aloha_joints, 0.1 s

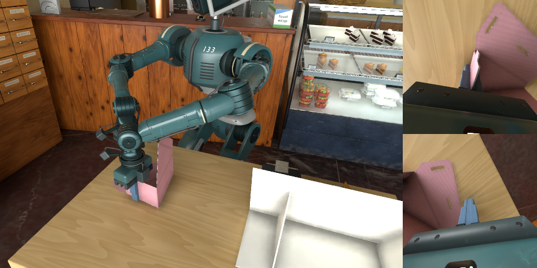R joints 83 -5 -93 60 -95 85 61, 502 75 29, 0 0 -100, 5 -100 0, 0. L joints 94 29 -114 67 -78 72 -39, 573 216 14, 0 0 -100, -96 -27 0, 2. Torso joints 328. Base. Camera 883 777 602, -62 -60 -51, -71 70 4
[1.636, 0.511, -1.984, 1.172, -1.362, 1.251, -0.678, 0.01, 1.451, -0.079, -1.616, 1.039, -1.660, 1.483, 1.072, 0.00, 0.328, 0.000, 0.000, 0.000]

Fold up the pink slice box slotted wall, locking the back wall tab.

[1.633, 0.518, -1.987, 1.184, -1.373, 1.230, -0.668, 0.04, 1.423, -0.113, -1.633, 0.975, -1.663, 1.481, 1.073, 0.00, 0.328, 0.000, 0.000, 0.000]
